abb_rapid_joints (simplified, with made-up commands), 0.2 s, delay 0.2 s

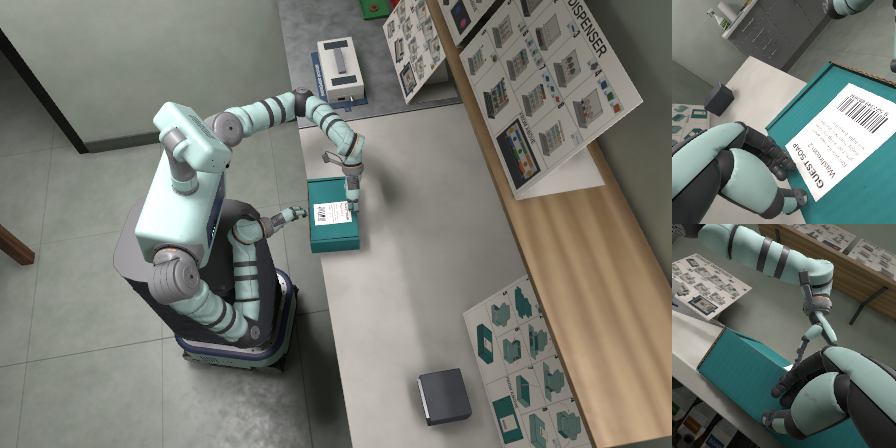R joints 37 14 -78 129 -11 -90 99, 314 124 43, 42 49 -76, 74 30 60, 14, tips 13 26 105, 18 52 105, 4 53 105. L joints 56 60 -34 111 114 -88 4, 480 159 90, -1 5 -100, -26 97 5, 20, tips 13 -23 105, 18 -56 105, 3 -55 105. Torso joints 181. Base. Camera 618 -709 1526, -11 48 -87, 99 14 -4
T_ROB_R: MoveAbsJ [36.8,14.4,-78.4,128.6,-10.7,-90.0,99.3], v10, fine, tool0;
T_ROB_R: g_MoveTo 13.9;
T_ROB_R: Set_thumb [12.5,25.9,104.9];
T_ROB_R: Set_index [17.6,52.1,105.0];
T_ROB_R: Set_middle [3.6,52.8,105.3];
T_ROB_L: MoveAbsJ [55.6,59.5,-33.9,111.3,113.6,-87.8,4.1], v10, fine, tool0;
T_ROB_L: g_MoveTo 19.6;
T_ROB_L: Set_thumb [12.7,-23.4,104.8];
T_ROB_L: Set_index [17.7,-55.7,105.4];
T_ROB_L: Set_middle [3.4,-55.4,105.2];
Set_torso [181.1];
Set_base [0.0,0.0,0.0];

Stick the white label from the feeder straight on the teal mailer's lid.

T_ROB_R: MoveAbsJ [39.0,15.4,-77.8,125.8,-10.2,-87.3,101.1], v60, fine, tool0;
T_ROB_R: g_MoveTo 13.7;
T_ROB_R: Set_thumb [12.6,25.9,104.9];
T_ROB_R: Set_index [17.7,52.1,105.0];
T_ROB_R: Set_middle [3.6,52.2,105.2];
T_ROB_L: MoveAbsJ [56.1,59.0,-34.1,109.6,114.5,-88.5,2.6], v40, fine, tool0;
T_ROB_L: g_MoveTo 20.0;
T_ROB_L: Set_thumb [13.0,-23.3,104.9];
T_ROB_L: Set_index [17.9,-55.7,105.3];
Set_base [0.0,-0.1,0.0];
